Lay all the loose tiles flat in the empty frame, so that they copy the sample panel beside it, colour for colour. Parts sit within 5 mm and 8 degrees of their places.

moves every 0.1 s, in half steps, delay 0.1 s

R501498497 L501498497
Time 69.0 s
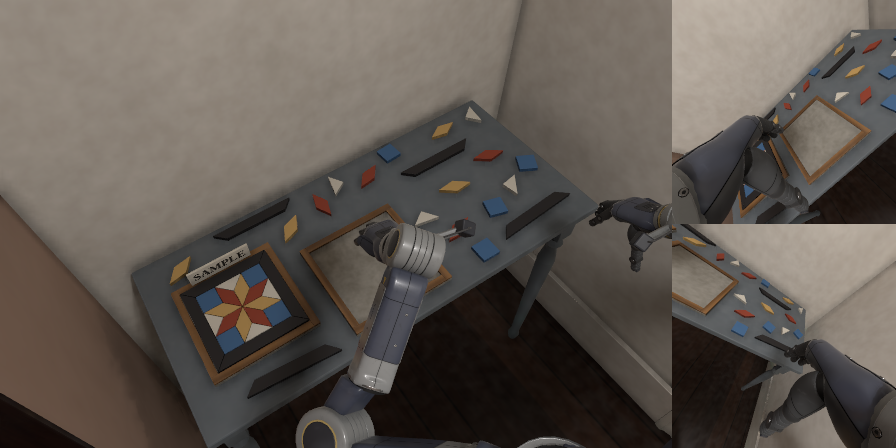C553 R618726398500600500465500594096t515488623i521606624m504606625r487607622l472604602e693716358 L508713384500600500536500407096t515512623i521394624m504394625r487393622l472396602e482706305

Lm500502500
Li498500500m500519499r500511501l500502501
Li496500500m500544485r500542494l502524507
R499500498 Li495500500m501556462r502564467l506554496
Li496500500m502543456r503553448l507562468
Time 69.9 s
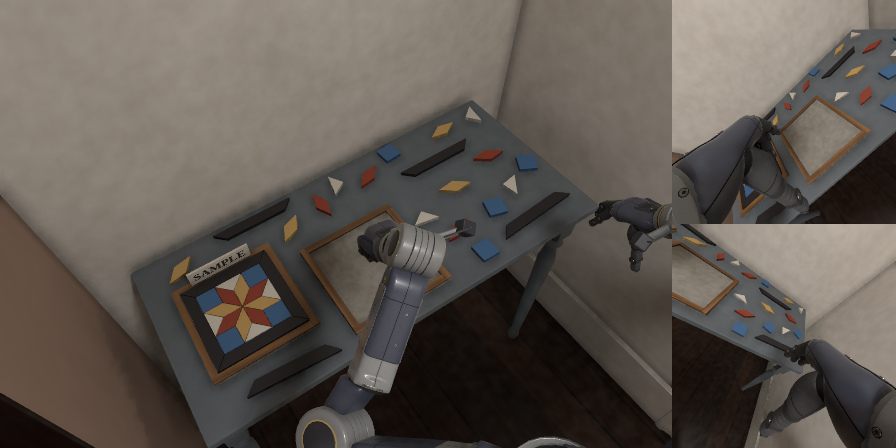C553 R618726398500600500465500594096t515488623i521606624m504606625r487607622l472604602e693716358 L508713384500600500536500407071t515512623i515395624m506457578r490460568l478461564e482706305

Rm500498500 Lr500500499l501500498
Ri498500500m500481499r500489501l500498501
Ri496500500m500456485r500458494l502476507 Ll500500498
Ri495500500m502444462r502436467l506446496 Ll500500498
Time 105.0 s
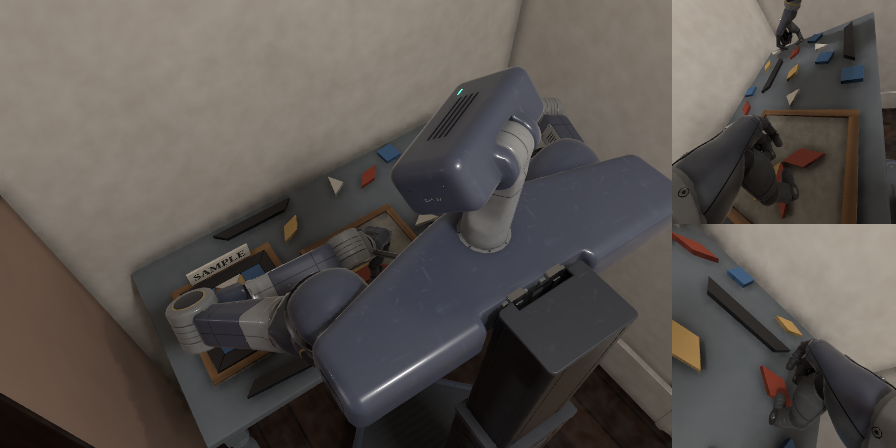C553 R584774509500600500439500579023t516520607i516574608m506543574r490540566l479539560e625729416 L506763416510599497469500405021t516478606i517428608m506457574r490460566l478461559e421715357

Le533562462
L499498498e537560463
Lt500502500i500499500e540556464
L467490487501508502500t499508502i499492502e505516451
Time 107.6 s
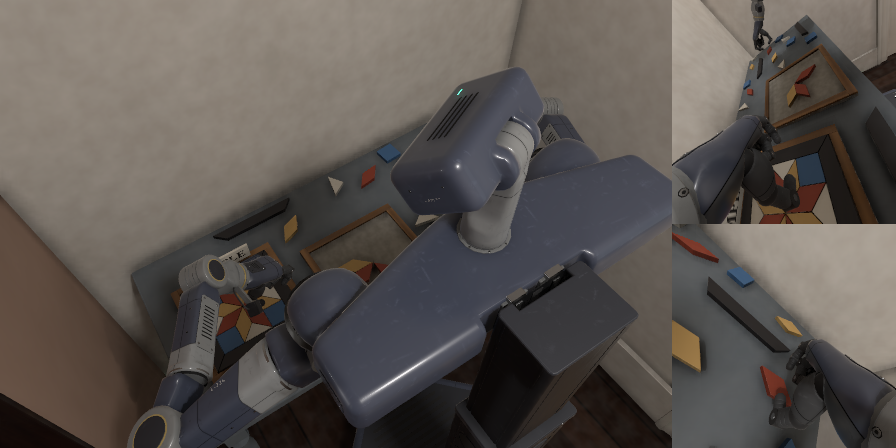C553 R584774509500600500439500579023t516520607i516574608m506543574r490540566l479539560e625729416 L444760396500600500430500428033t516486608i516420610m506457574r490460566l478461559e421703303

R501526497
R500522500500500500500
R500518500
R499510498t500501500
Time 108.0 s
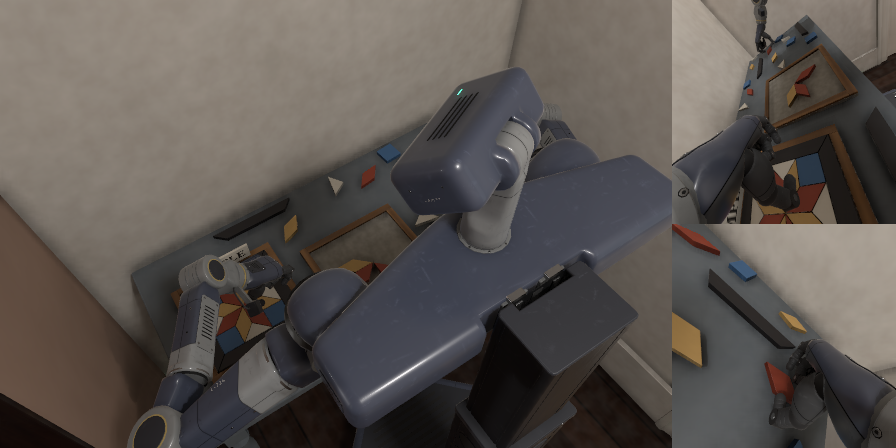C553 R584779509500600500439500579023t516520607i516574608m506543574r490540566l479539560e623730416 L444760396500600500430500428033t516486608i516420610m506457574r490460566l478461559e421703303

R501504497t500503499i500497499r500500499l500500499
R502502499t500502500i500498500r500501500l501500500 L501498497
Rt500503499i500497499r500500499l500500499
Rt500499500i500500501r500500501l500500501
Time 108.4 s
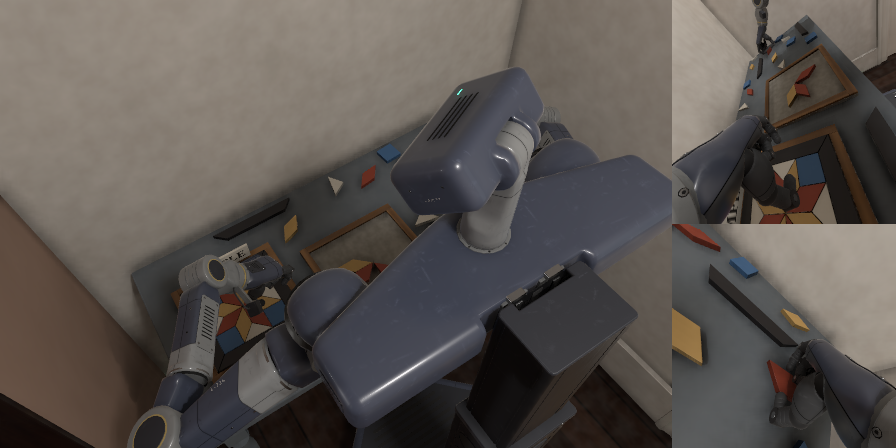C553 R584781509500600500439500579021t516522606i517572607m506543574r490540566l479539559e623731415 L444760396500600500430500428033t516486608i516420610m506457574r490460566l478461559e421703303

Rt500502500i500498500m500500499r500500499l500500499
Rt501501501i500497501m500500501r500500501l501500500
Rt501504500i501495500
Rt501502500i501495500m500500501l500500501
Rt500501499i500499499
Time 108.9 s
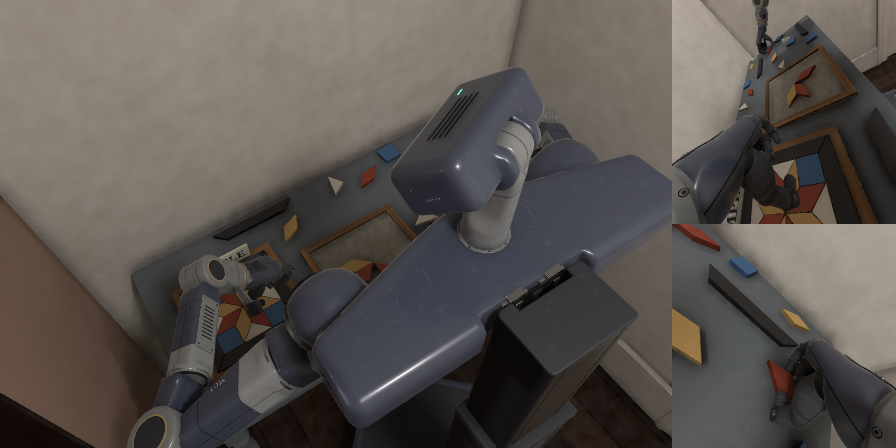C553 R584781509500600500439500579017t517524607i517569608m506543575r490540566l479539559e623731416 L444760396500600500430500428033t516486608i516420610m506457574r490460566l478461559e421703303

Rt500503499i500497498m500500498r500500498l500500499
Rm500500497r500500497l501500497
R501496497t501505499i501496499m500500497
R499490498i501495499m500500497r500500497l501500497
R499484498t500506498i501494498m500500497r500500497
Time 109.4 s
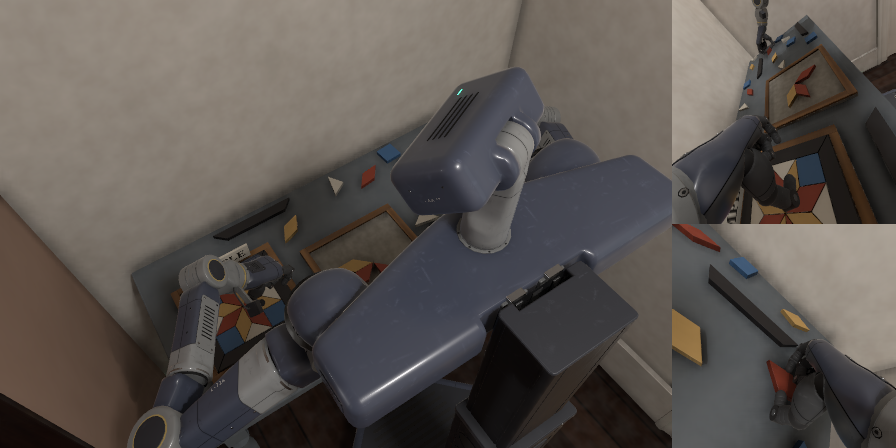C553 R584780509500600500439500579017t517524607i517569608m506543572r490540564l479539557e623731415 L444760396500600500430500428033t516486608i516420610m506457574r490460566l478461559e421703303

R501480497t500507498i501493498m500500497l500500498
R501484497i501493497m500500497r500500497l500501498
Rt500508497i501492497m500500497l500501498
hold
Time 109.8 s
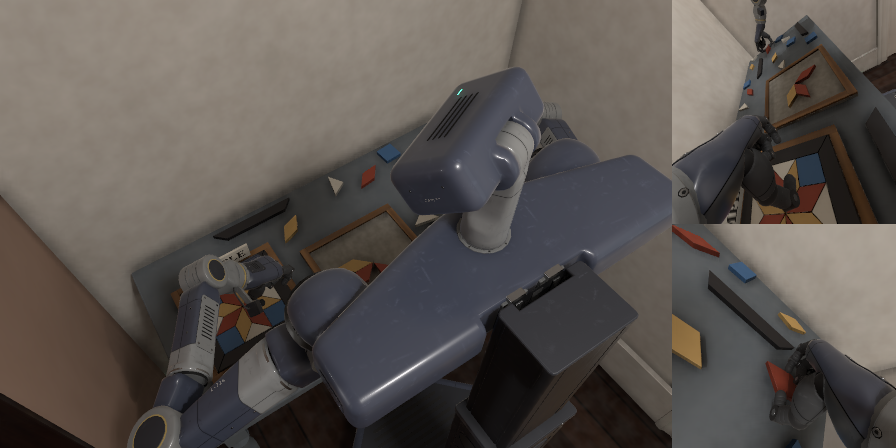C553 R584777509500600500439500579017t517524607i517568608m506543568r490540560l479540555e623730416 L444760396500600500430500428033t516486608i516420610m506457574r490460566l478461559e421703303

Rt500509497i501491497m500500497r500501498l500501498
hold
hold
R502500499m500501498r500501498l500501498
hold
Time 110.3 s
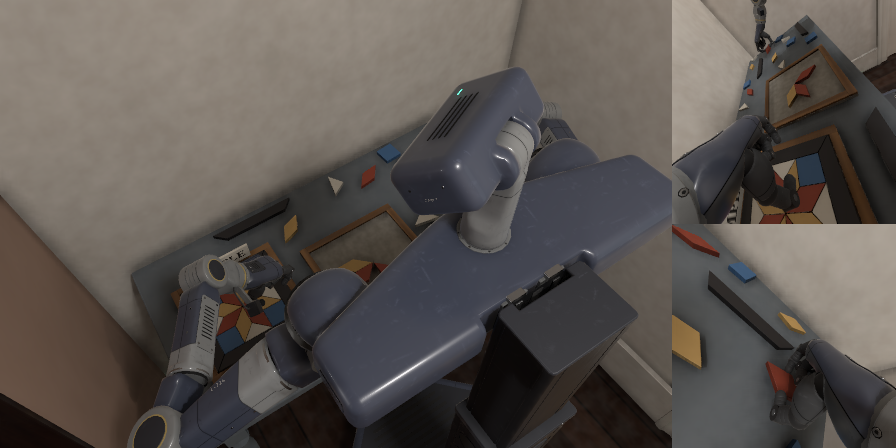C553 R584777509500600500439500579017t517524607i517568608m506544565r490541558l479541552e623730416 L444760396500600500430500428033t516486608i516420610m506457574r490460566l478461559e421703303

hold
Ri502491496r499501499
hold
hold
R495480493500498500500
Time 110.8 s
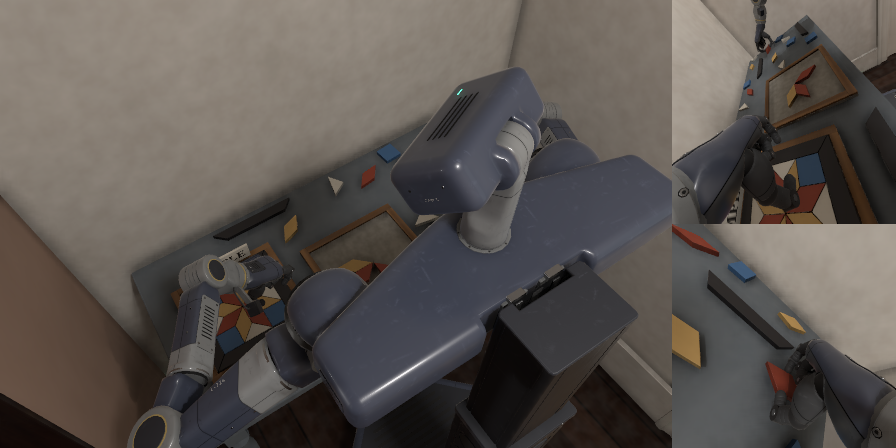C553 R584778509500600500439500579017t517524607i517568608m506545563r490542556l478542551e623730416 L444760396500600500430500428033t516486608i516420610m506457574r490460566l478461559e421703303

R486464484501496502500
R464462460501492502500e510498486
R438470436498488501500e506506476
R421482419498482501500e496516472
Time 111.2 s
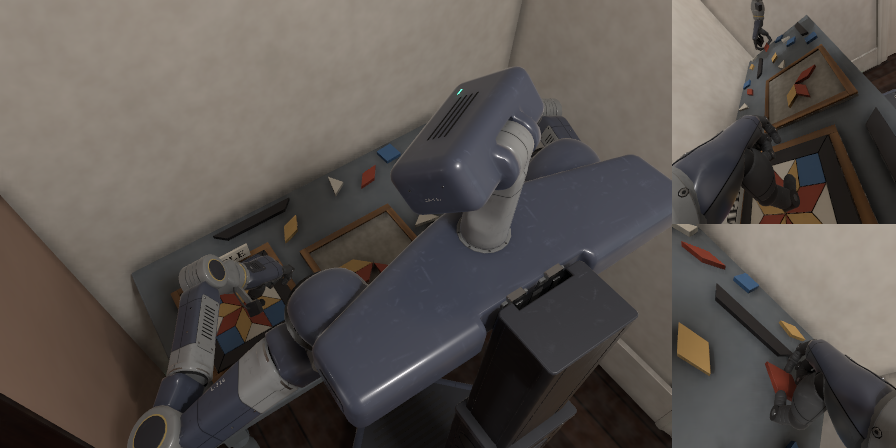C553 R580772505499600500436499577017t517524607i518568608m506545563r490542556l478542551e625730414 L444760397500600500430500428033t516486608i516420610m506457574r490460566l478461559e421703303

R412492413498480501500e489524470
R412498411498478501500e486524473
R411500409498476501500e485522478
R411498409499476503500e483518483
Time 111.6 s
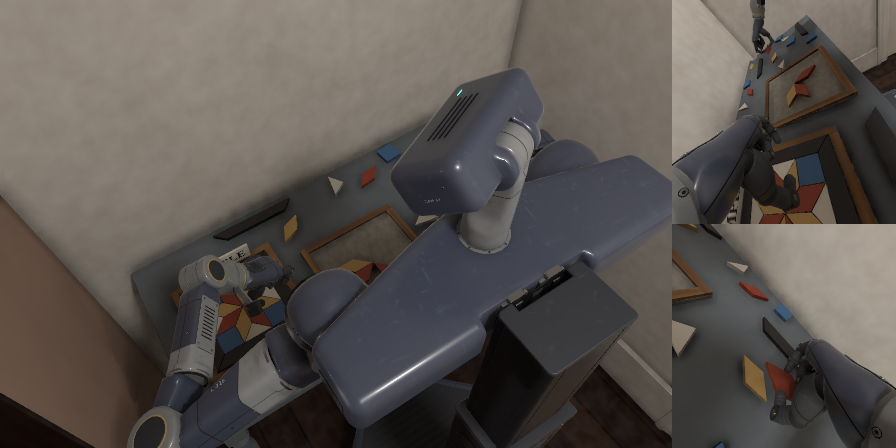C553 R561770487499600499426500567017t517524607i518568608m506545563r490542556l478542551e623734407 L444760396500600500430500428033t516486608i516420610m506457574r490460566l478461559e421703303

R412498411496476501500
R412498411496476501500
R412500411498476501500
R412500411498476501500
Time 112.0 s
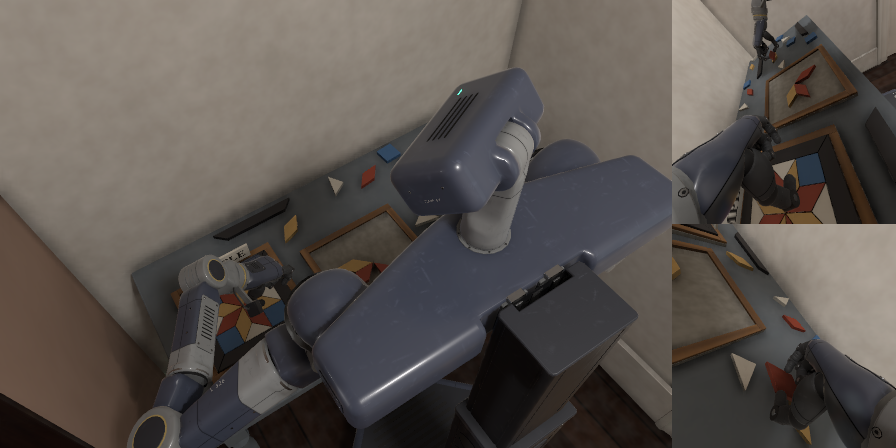C553 R542770467499600498415500553017t517524607i518568608m506545563r490542556l478542551e619739404 L444760396500600500430500428033t516486608i516420610m506457574r490460566l478461559e421703303

R412498411499476503500
R413498411499478503500
R417500414498482501500
R428504427498486501500
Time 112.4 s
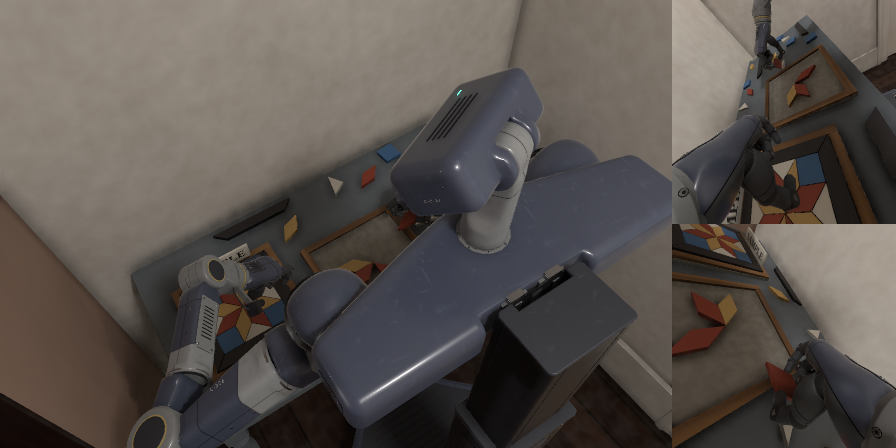C553 R522770448499600497407500537017t517524607i518568608m506545563r490542556l478542551e612743406 L444760396500600500430500428033t516486608i516420610m506457574r490460566l478461559e421703303

R444510440498488501500
R464516460
R481518477501496502500
R493512492
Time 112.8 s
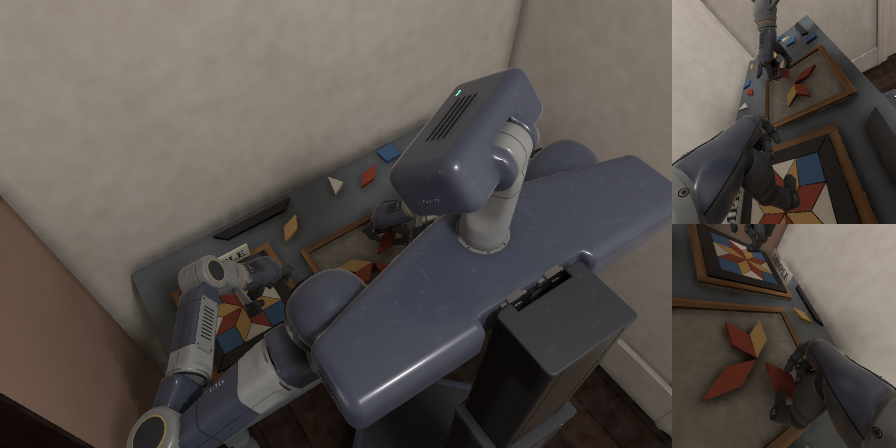C553 R509772435499600496404501529017t517524607i518568608m506545563r490542556l478542551e604746408 L444760396500600500430500428033t516486608i516420610m506457574r490460566l478461559e421703303

hold
hold
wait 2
R501498497
hold
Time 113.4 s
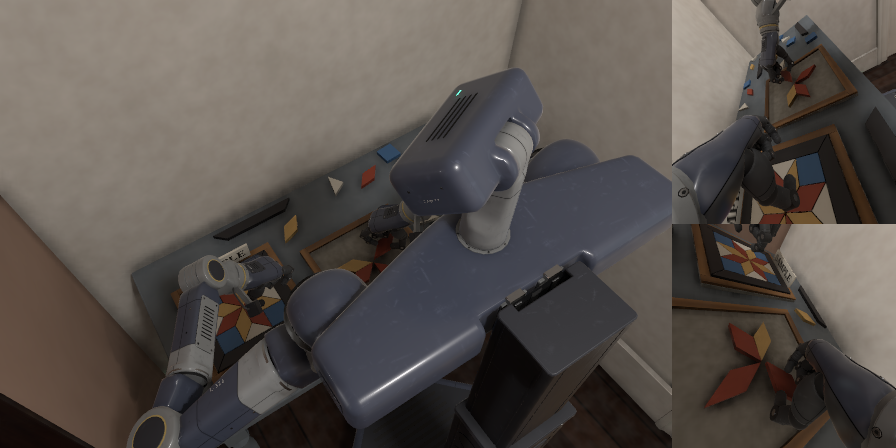C553 R508774434499600496404500528017t517524607i518568608m506545563r490542556l478542551e604746407 L444760396500600500430500428033t516486608i516420610m506457574r490460566l478461559e421703303

R504504499498502501500t502509496i501491496r500501500
R506510498496504500500
R504516499
R502518499
R499512498
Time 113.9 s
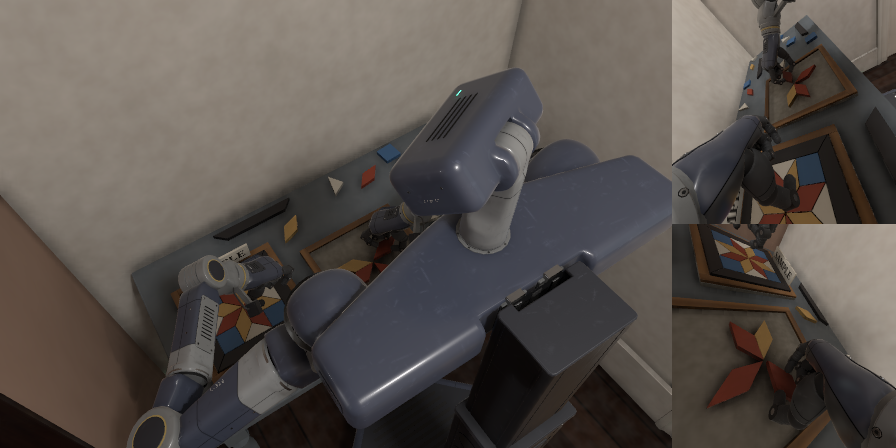C553 R508776434499600494404501529017t518524607i517568608m506545563r490543556l478542551e605746407 L444760396500600500430500428033t516486608i516420610m506457574r490460566l478461559e421703303

R499506496
R496502495
Rt499507498i501493497
Rt500502499i500498499
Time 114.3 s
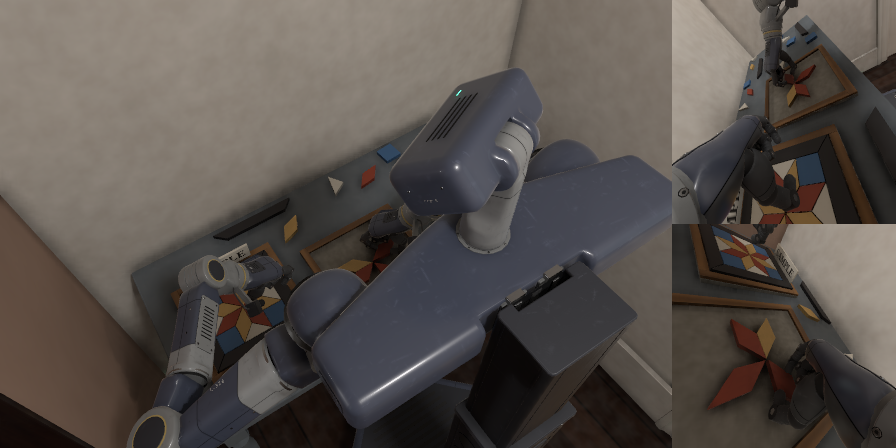C553 R507778433499600494404501530017t518524607i517568608m506545563r490543556l478542551e605746407 L444760396500600500430500428033t516486608i516420610m506457574r490460566l478461559e421703303

Rt500499500i500501500
Rt500497500i500502500
Rt500496500i500503500
Rt500498500i500504500m500500502r500499501l500499501
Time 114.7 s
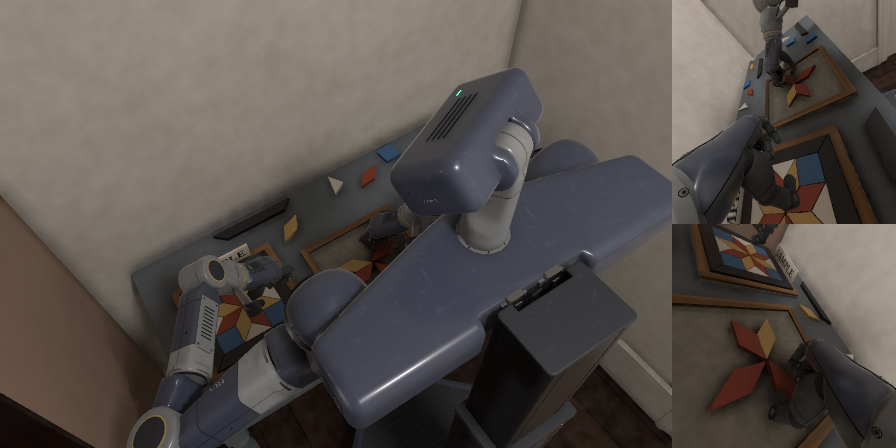C553 R507778433499600494404501530018t518523607i517569608m506545563r490543556l478542551e604746407 L444760396500600500430500428033t516486608i516420610m506457574r490460566l478461559e421703303

Rt499500500i500502500m500499506r500498504
Rm500498507r500499503l501498505
Ri500500499m500499507r500499507l501499504
Rm500500505r500499505
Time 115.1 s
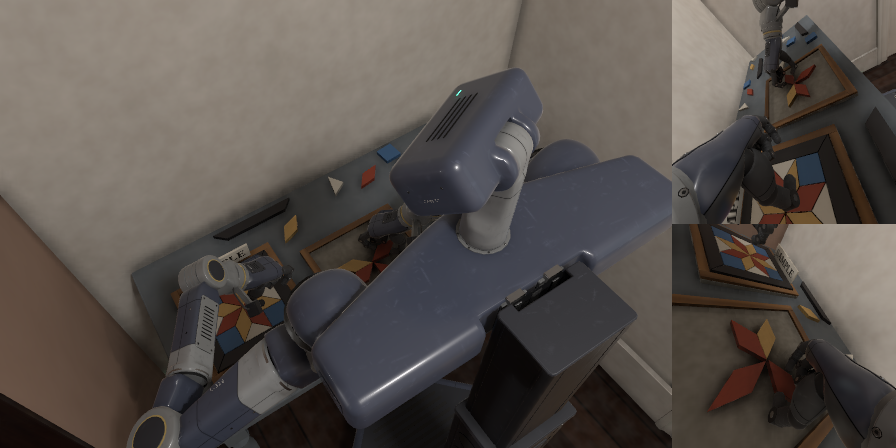C553 R507778433499600494404501530021t518521607i517572608m506543568r490541559l478540552e604746407 L444760396500600500430500428033t516486608i516420610m506457574r490460566l478461559e421703303

Rm500501504r500499505l500499505
Rr500500502
Rr500500502
hold
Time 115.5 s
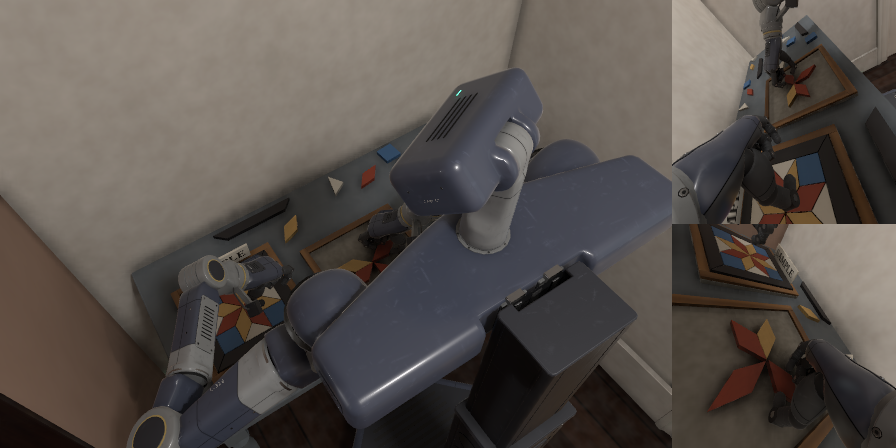C553 R507778433499600494404501530021t517522607i517572607m506544574r490540565l478539558e604746407 L444760396500600500430500428033t516486608i516420610m506457574r490460566l478461559e421703303

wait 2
R504500499
hold
R502500499
hold
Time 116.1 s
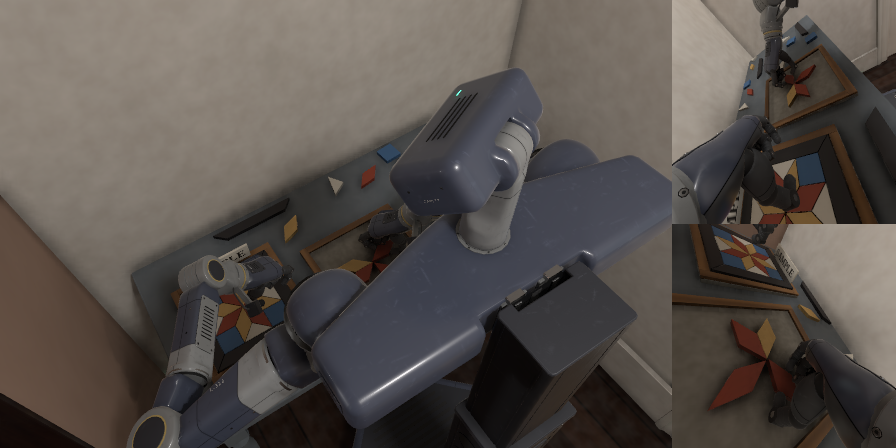C553 R507778433499600494404501530021t517522607i517572607m506544574r490540566l478539559e605746407 L444760396500600500430500428033t516486608i516420610m506457574r490460566l478461559e421703303

hold
R504484500500502500500
R511468507500504500500
R531462527500510500500e507498495
R555466550502518499500t499499499i499501500e523490494
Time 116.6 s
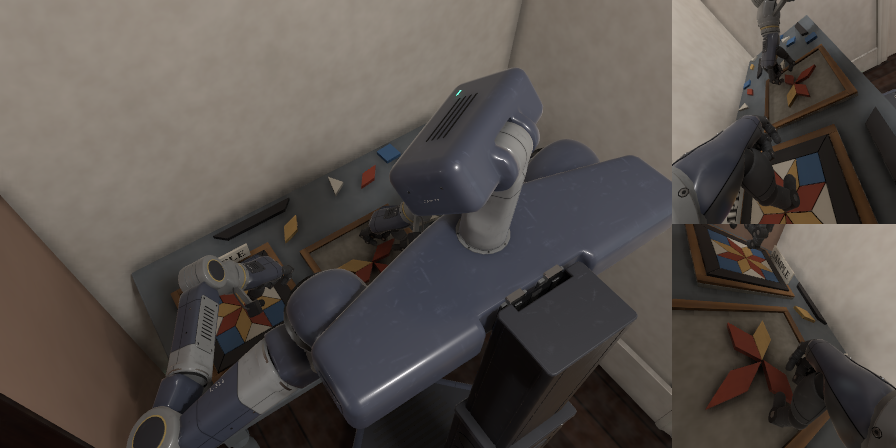C553 R509774435499600494405501532021t517522607i517572607m506544574r490540566l478539559e604746407 L444760396500600500430500428033t516486608i516420610m506457574r490460566l478461559e421703303

R573480569502524499500e538484488
R582492578502528499500t499499500e541484483
R584498582504530499500
R583500580504532499500
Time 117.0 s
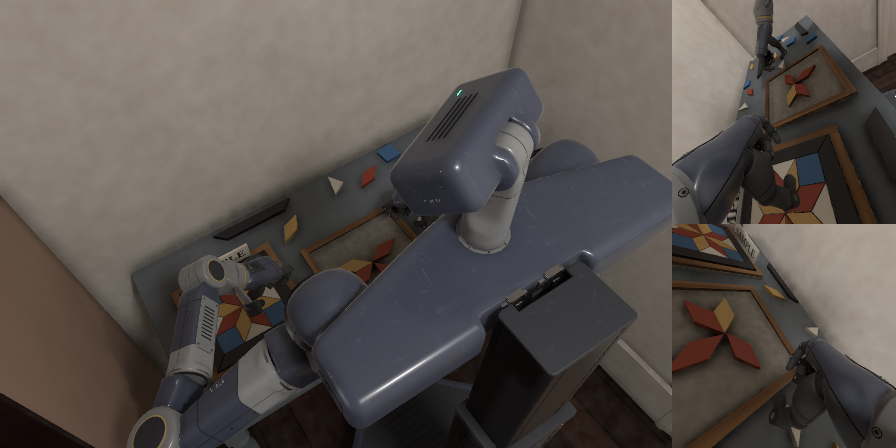C553 R525770450498600496413500549023t516521606i517573607m506544574r490540566l478539559e611743404 L444760396500600500430500428033t516486608i516420610m506457574r490460566l478461559e421703303

R583500580504534499500
R582500578501534497500
R582502578501530497500
R578502573503526497500
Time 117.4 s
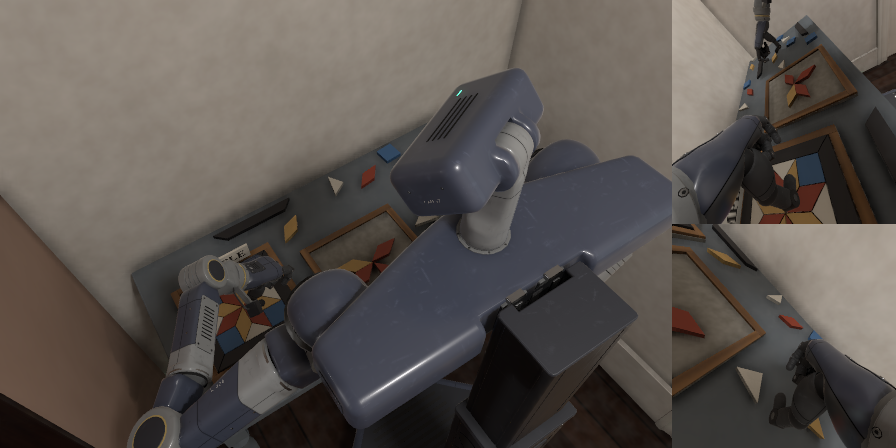C553 R543770468499600498428500569023t516521607i516573607m506544574r490540566l478539559e616741401 L444760396500600500430500428033t516486608i516420610m506457574r490460566l478461559e421703303

R568506562503522497500
R552512549502516499500
R533518532502510499500
R519518516502506499500
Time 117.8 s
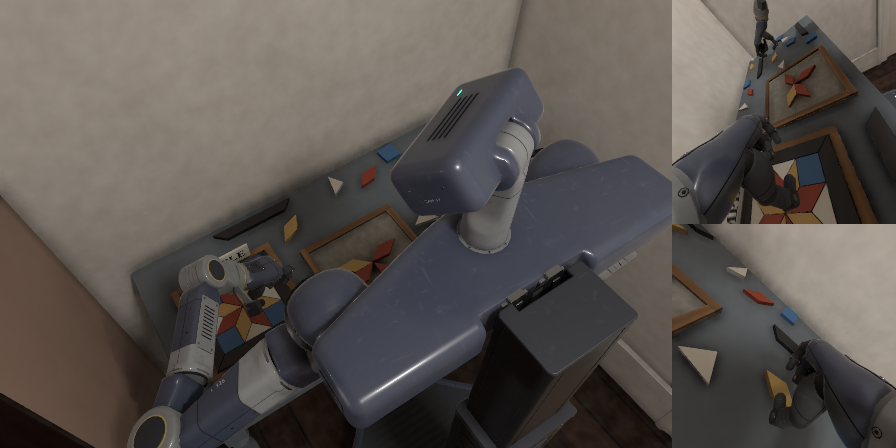C553 R556772481499600499439500579023t516521607i516573607m506544574r490540566l478539559e618740401 L444760396500600500430500428033t516486608i516420610m506457574r490460566l478461559e421703303

R508512505
hold
hold
hold
hold
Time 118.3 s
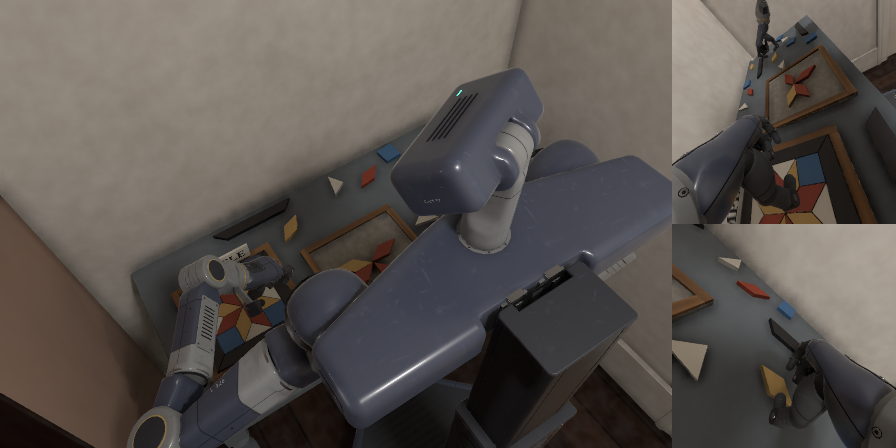C553 R557774483500600500440500580023t516521607i516573607m506544574r490540566l478539559e618740401 L444760396500600500430500428033t516486608i516420610m506457574r490460566l478461559e421703303

hold
R502510499
R499522498
R499524498
R501520497
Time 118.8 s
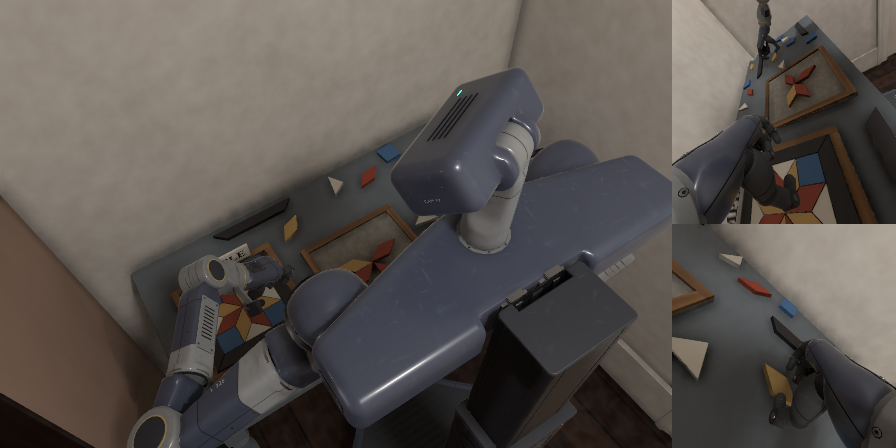C553 R557778482500600500440500580023t516521607i516573607m506544574r490540566l478539559e617741400 L444760396500600500430500428033t516486608i516420610m506457574r490460566l478461559e421703303

R502516499
R502512499
Rt500503499i500498499
R501502497t500502500i500498500
